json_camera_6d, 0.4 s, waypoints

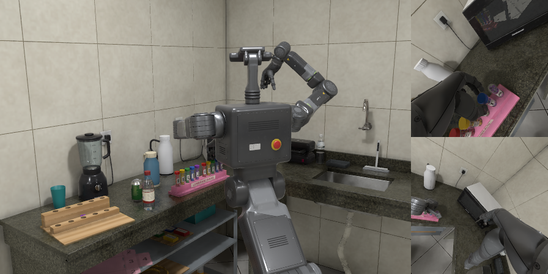R 340 -270 2067, 2 98 19, -40 -17 90, 96, tips 15 -12 123, 21 106 124, 4 106 125, -13 107 122, -28 104 102. L 64 128 2206, 1 98 20, 48 17 -86, 31, tips 15 -24 124, 24 -70 126, 6 -70 125, -10 -40 66, -22 -39 60. Base. Camera 681, -1 -98 -19
{"right": {"position": [0.340, -0.270, 2.067], "rotation": [-0.918, 0.090, -0.387, -0.397, -0.169, 0.902], "gripper": 0.096, "thumb": [0.015, -0.012, 0.123], "index": [0.021, 0.106, 0.124], "middle": [0.004, 0.106, 0.125], "ring": [-0.013, 0.107, 0.122], "little": [-0.028, 0.104, 0.102]}, "left": {"position": [0.064, 0.128, 2.206], "rotation": [0.878, -0.105, 0.468, 0.479, 0.167, -0.862], "gripper": 0.031, "thumb": [0.015, -0.024, 0.124], "index": [0.024, -0.070, 0.126], "middle": [0.006, -0.070, 0.125], "ring": [-0.010, -0.040, 0.066], "little": [-0.022, -0.039, 0.060]}, "base": [0.000, 0.000, 0.000]}

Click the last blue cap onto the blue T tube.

{"right": {"position": [0.340, -0.270, 2.067], "rotation": [-0.918, 0.091, -0.387, -0.397, -0.169, 0.902], "gripper": 0.096, "thumb": [0.015, -0.012, 0.123], "index": [0.021, 0.106, 0.124], "middle": [0.004, 0.106, 0.125], "ring": [-0.013, 0.107, 0.122], "little": [-0.028, 0.104, 0.102]}, "left": {"position": [0.064, 0.128, 2.206], "rotation": [0.877, -0.105, 0.468, 0.479, 0.166, -0.862], "gripper": 0.020, "thumb": [0.015, -0.029, 0.124], "index": [0.024, -0.063, 0.125], "middle": [0.006, -0.065, 0.125], "ring": [-0.010, -0.040, 0.066], "little": [-0.021, -0.039, 0.060]}, "base": [0.000, 0.000, 0.000]}
